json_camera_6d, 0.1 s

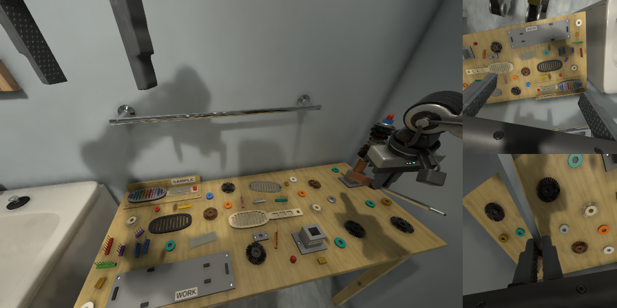R 393 78 420, 18 72 67, -98 8 17, 8. L -144 -85 168, 0 82 58, -98 -12 17, 110. Base. Camera 1247, 0 -82 -58
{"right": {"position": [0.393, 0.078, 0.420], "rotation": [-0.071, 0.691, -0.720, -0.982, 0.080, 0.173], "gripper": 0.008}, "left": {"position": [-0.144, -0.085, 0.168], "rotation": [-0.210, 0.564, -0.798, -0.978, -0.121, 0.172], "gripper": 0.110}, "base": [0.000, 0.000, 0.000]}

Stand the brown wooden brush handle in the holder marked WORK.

{"right": {"position": [0.378, 0.081, 0.401], "rotation": [-0.170, 0.603, -0.779, -0.981, -0.028, 0.192], "gripper": 0.005}, "left": {"position": [-0.144, -0.085, 0.168], "rotation": [-0.210, 0.565, -0.798, -0.978, -0.121, 0.172], "gripper": 0.110}, "base": [0.000, 0.000, 0.000]}
